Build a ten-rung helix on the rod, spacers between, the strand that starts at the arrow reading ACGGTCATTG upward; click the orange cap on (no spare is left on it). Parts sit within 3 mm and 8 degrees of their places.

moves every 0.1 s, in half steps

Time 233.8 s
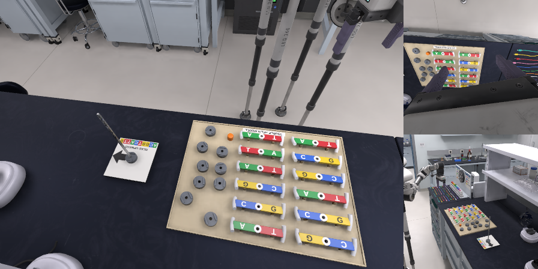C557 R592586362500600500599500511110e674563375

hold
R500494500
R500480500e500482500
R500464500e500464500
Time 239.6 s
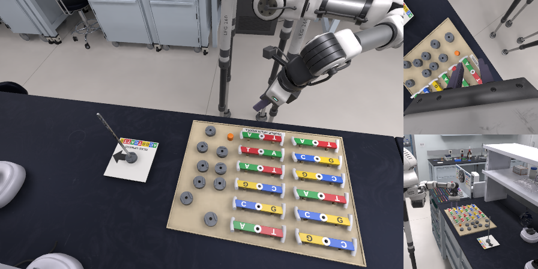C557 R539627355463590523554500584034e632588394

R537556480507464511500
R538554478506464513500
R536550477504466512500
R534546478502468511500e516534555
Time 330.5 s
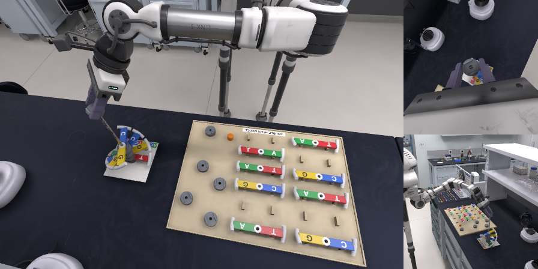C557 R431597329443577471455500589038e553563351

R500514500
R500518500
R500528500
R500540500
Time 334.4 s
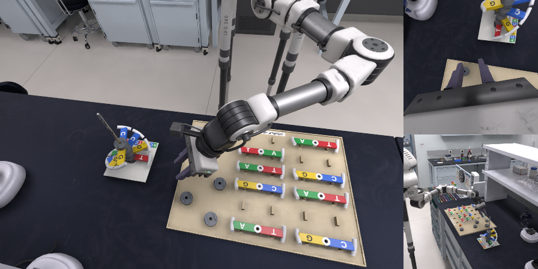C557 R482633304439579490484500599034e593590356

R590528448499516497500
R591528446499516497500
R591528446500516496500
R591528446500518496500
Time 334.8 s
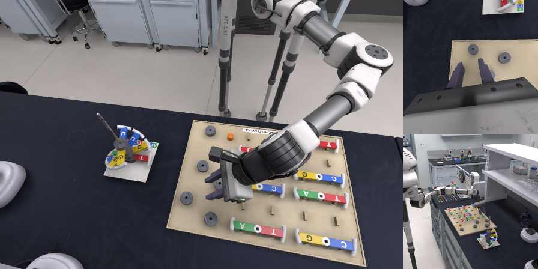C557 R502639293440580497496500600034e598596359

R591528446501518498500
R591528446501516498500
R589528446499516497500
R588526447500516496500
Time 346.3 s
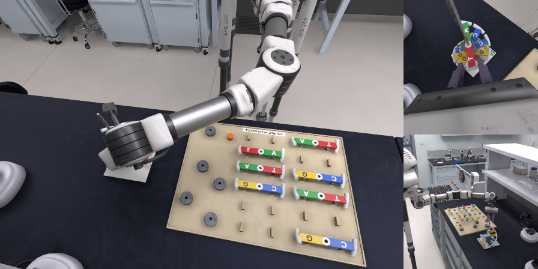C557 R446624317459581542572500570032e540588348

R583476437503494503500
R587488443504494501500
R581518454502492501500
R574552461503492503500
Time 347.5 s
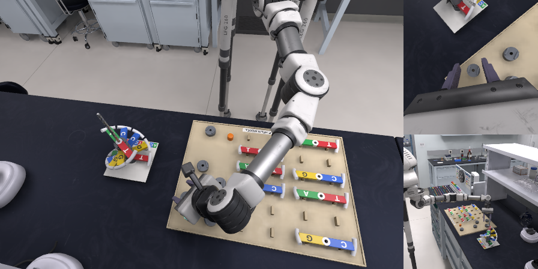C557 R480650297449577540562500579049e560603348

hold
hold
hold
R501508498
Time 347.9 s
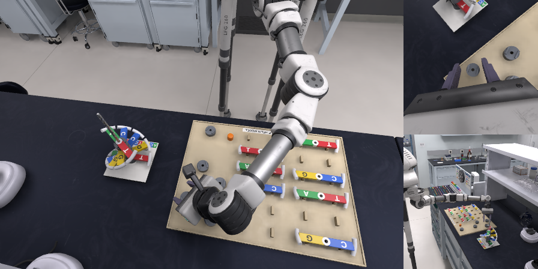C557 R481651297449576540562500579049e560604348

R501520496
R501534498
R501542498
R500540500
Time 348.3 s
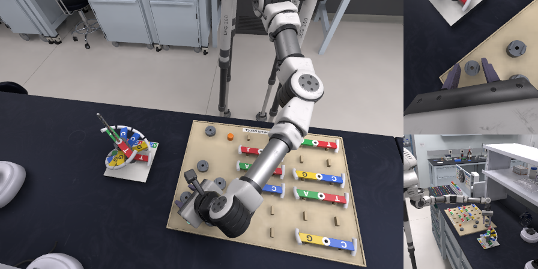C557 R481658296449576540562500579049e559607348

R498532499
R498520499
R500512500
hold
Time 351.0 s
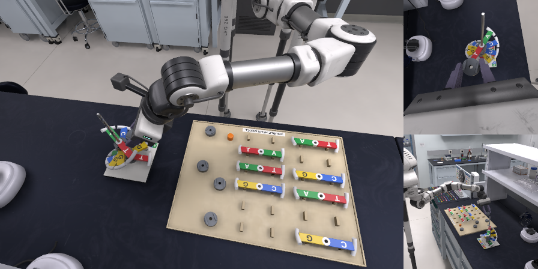C557 R452606319436577501502500600038e573577350

R449426545502466501500
R450440543500470500500
R457464535500476500500
R466484528499482502500
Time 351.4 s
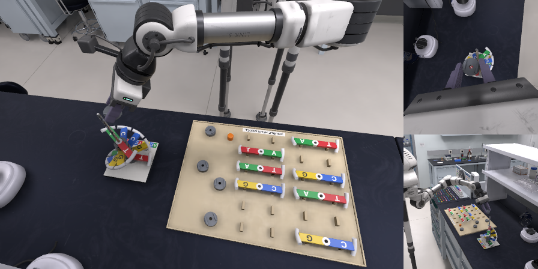C557 R442595327437577488482500598038e567561353

R478496518499488502500
R488502510e491504497
R493502506500498500500e493520491
R497502503e496520492
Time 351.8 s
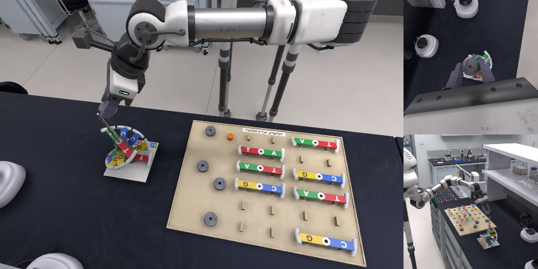C557 R439595329437576485477500597038e564560352

R499500502500498500500
hold
hold
hold
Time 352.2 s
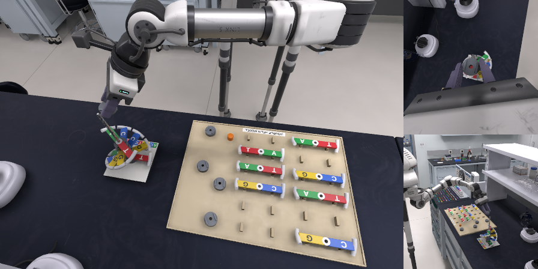C557 R439595329437576485477500597038e564561352

R490500498
R479500499
R470502500500502500500
R466504500
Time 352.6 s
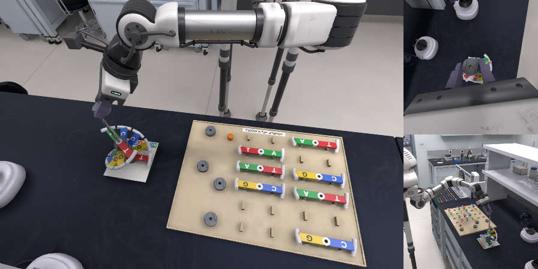C557 R435595329437577485477500597038e560561352

R470506500
R478506501
R489508500
R498512499
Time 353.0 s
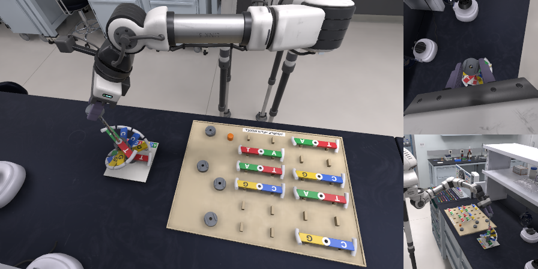C557 R431597329437577485477500597038e556562351

R500516500
R500518500
R499530502
R500546500
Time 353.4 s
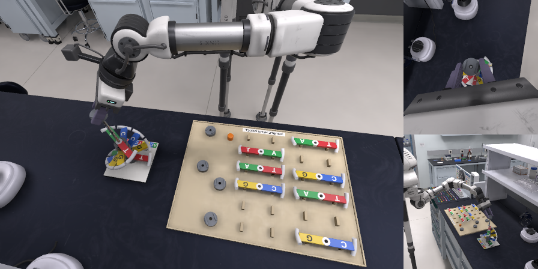C557 R431603329437576485478500597038e556563351

R501568498
R500584500
R500592500
R502588501
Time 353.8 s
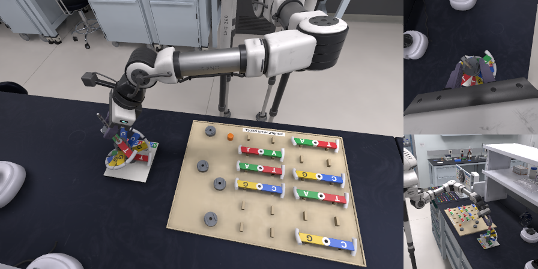C557 R431618329437576486478500598038e557571349

R503574499
R500558500
R500540500
R500524500
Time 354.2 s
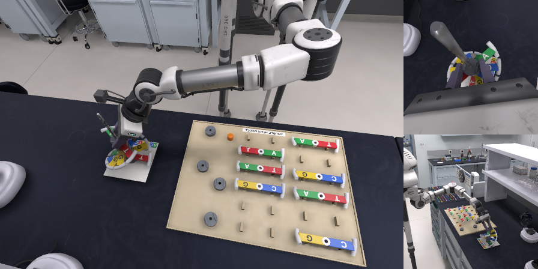C557 R431632329437576485478500597038e556576348

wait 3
R502504501
R502502501501500498511
hold
hold
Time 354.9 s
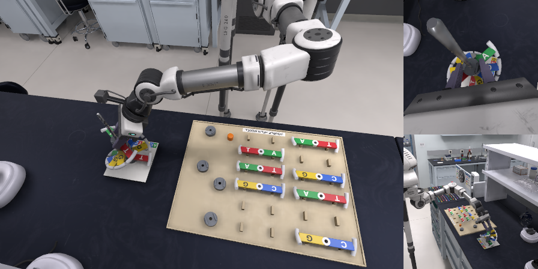C557 R431632329437576485478501597038e556576348

hold
R500500500
hold
R500496500
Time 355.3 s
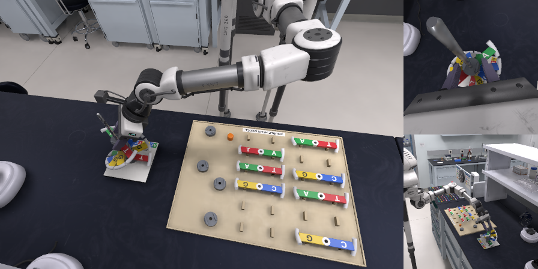C557 R431632329437577485478500597049e556576348

R508490501
R518478503
R535462504
R552454502501502498500
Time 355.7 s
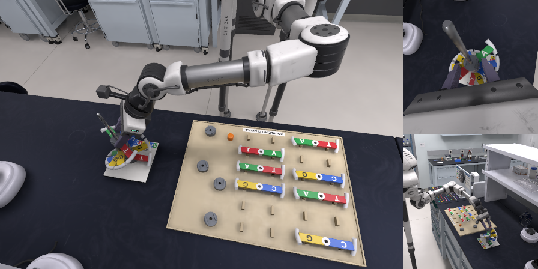C557 R435627330437577485478500597049e560574348

R578476491502506494500
R595502480503510493485
R602520472502512490500
R603528470502512488500
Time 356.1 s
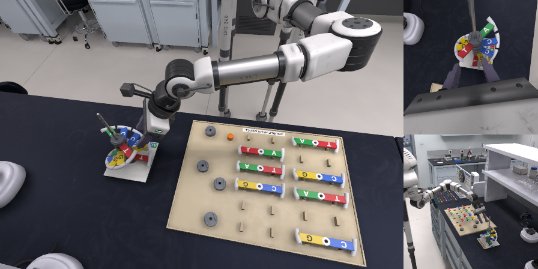C557 R451625327440579489482500598049e576574351

R605530471502512488500
R605530471502512488500
R606530469500512487500
R604530468500512487500
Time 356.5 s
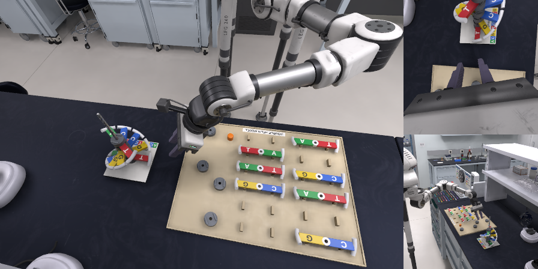C557 R474631321446584495491500600034e591579356

R604530468500512487500
R604530468500512487500
R606530469500512487500
R606528469500512489500
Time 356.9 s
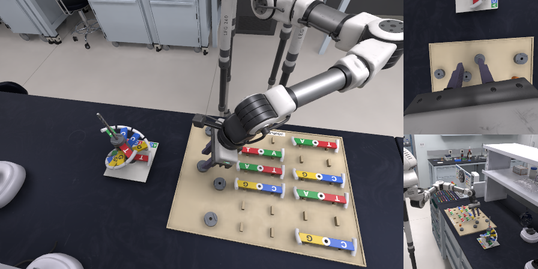C557 R497638315453588500501500600034e602583362

R604528468500512489500
R604528468498512489500
R604528468499510487500
R603528470499510487500
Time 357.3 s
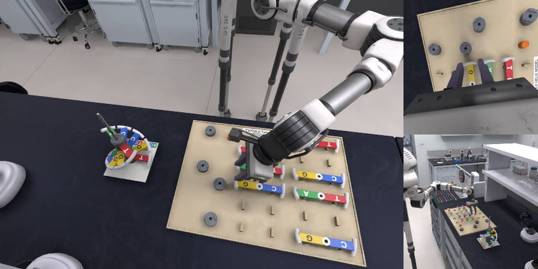C557 R523644308462592504511500599034e610585367

R591526472500510489500
R577522476499510491500
R558516483498506493500
R538510489498504495500
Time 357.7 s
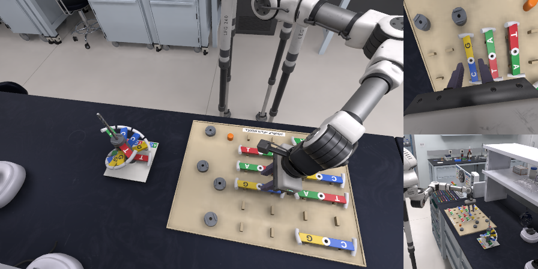C557 R540649303468595506517500598034e613586370

R524506492
R512504496
R505502498
hold
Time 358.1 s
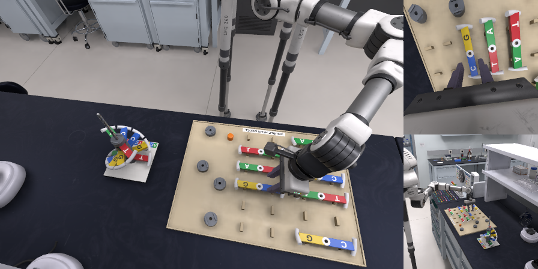C557 R543650302469595505518500598034e614587371

hold
hold
R497514501
R497532501
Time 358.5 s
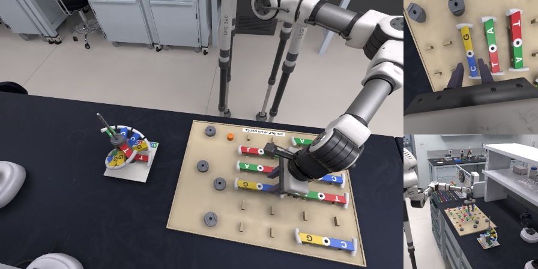C557 R543652302469595505518500598034e614587371

R497544501
R498546499
R500536500
R502522501
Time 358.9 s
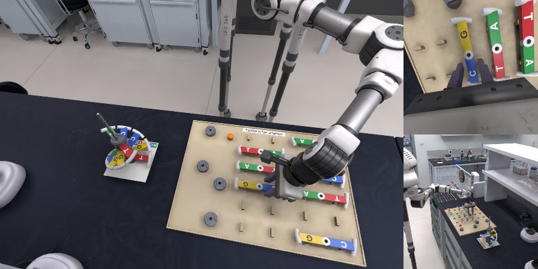C557 R543660302469595505518500598034e614592370

hold
R500502500
R500500500500500500478
hold
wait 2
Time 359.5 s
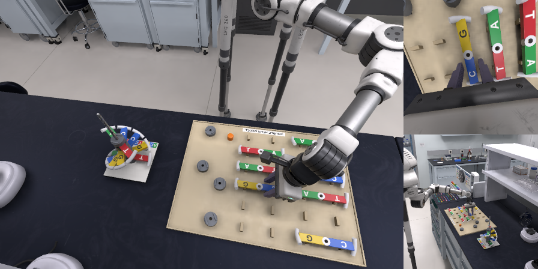C557 R543661303469595505518500598034e614592371

hold
hold
hold
hold
R500486500500500500490
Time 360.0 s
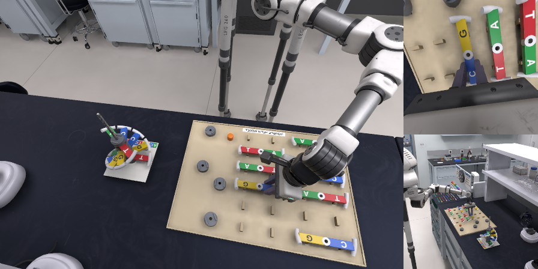C557 R543661303469595505518500598019e614592371

R498466499
R489440502
R476420506
R451416512
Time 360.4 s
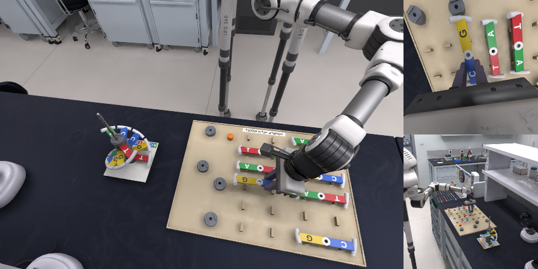C557 R540649303469595505518500598019e613586370

R425424517
R409434520
R407438521
R404438522
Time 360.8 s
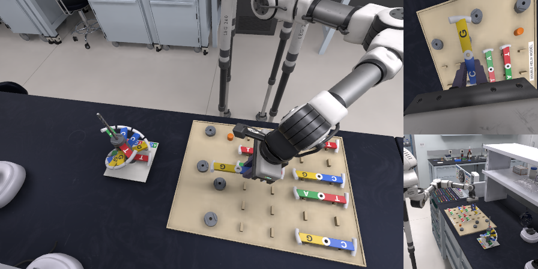C557 R525636306470595505518500598019e605578365

R404440522
R405440520
R407440521
R405438520500502500500
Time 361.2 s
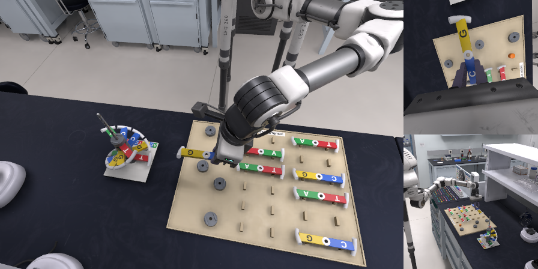C557 R502621310470595505518500598019e593570359

R405438520
R405440520
R406440523
R404442522
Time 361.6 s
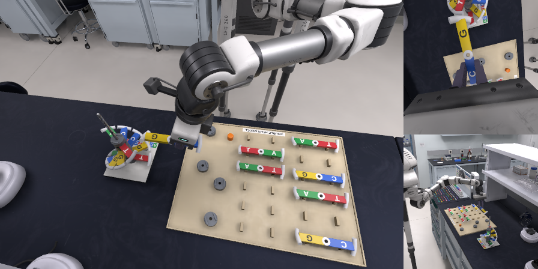C557 R481608315470595506519500598019e577563354

R402446521
R398454522
R395462523
R395476523
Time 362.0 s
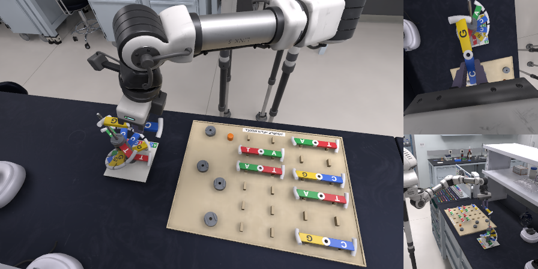C557 R459598319470595506519500598019e557558353

R401486521
R419496517
R442502512
R465504508
